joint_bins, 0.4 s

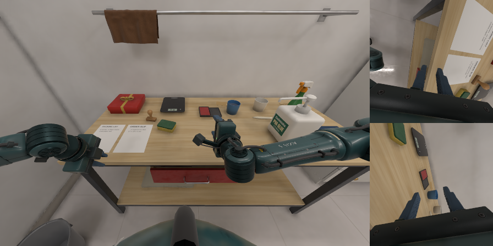R joints 86 41 -105 137 1 -94 11, 477 -117 921, 97 2 -26, 26 0 97, 55. L joints 102 81 -112 133 65 -68 -32, 396 311 821, 40 1 -92, 92 0 40, 24. Torso joints 276. Base. Head 0 38. Camera 115 0 1216, 79 0 -62, 0 -100 0

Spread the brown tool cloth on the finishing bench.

128 128 128 128 128 128 128 128 128 128 128 128 128 128 128 56 128 148 181 128 128 128
